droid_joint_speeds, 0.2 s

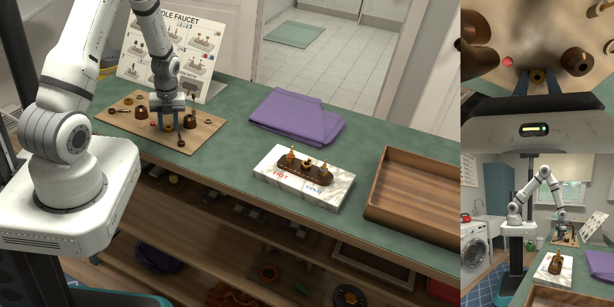R joints -73 36 122 1 22 -32, 189 421 22, 0 1 -100, 97 23 0, 35. Torso joints 579. Base. Camera 461 -622 753, -5 79 -61, 99 10 6

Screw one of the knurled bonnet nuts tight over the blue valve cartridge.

[0.00, 0.00, 0.00, 0.00, 0.00, 0.00, 1.00, 0.000, 0.000, 0.000, 0.00]
